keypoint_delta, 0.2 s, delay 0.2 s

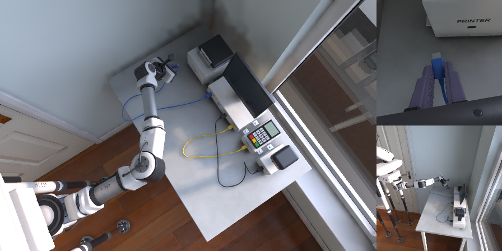R -68 1102 497, 43 79 43, 71 0 -70, 16. Base. Camera 1182, 0 98 21, 100 0 0

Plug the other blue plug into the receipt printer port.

R526521485528501475509500478 B500500500
